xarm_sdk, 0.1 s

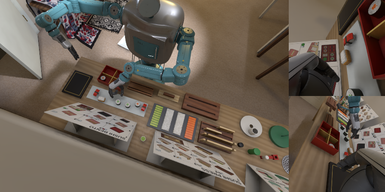R 453 -421 136, 0 0 -100, 34 94 0, 96, tips 15 -12 123, 21 106 124, 4 106 125. L 588 -22 74, 40 25 -89, -60 80 -5, 28, tips 15 -17 125, 15 -76 126, 6 -43 74. Base. Camera 879 235 969, -37 -9 -92, -39 92 7
right.set_servo_cartesian([453.3, -421.3, 136.4, -180.0, 0.1, 160.1])
right.set_gripper_position(850)
right.move_thumb(15.0, -12.0, 123.1)
right.move_index(21.2, 105.6, 124.2)
right.move_middle(4.0, 106.3, 125.3)
left.set_servo_cartesian([587.6, -21.5, 73.7, -176.8, 27.5, -141.3])
left.set_gripper_position(246)
left.move_thumb(15.1, -17.1, 124.7)
left.move_index(15.4, -76.3, 125.5)
left.move_middle(6.2, -43.4, 74.0)
base.move(0.0, 0.0, 0.0)

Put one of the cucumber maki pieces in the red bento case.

right.set_servo_cartesian([453.3, -421.4, 136.3, -180.0, 0.0, 160.1])
left.set_servo_cartesian([599.6, -5.3, 74.9, -179.0, 35.4, -142.5])
left.set_gripper_position(242)
left.move_thumb(14.8, -17.2, 124.9)
left.move_index(15.4, -76.4, 125.5)
left.move_middle(6.1, -43.5, 73.3)
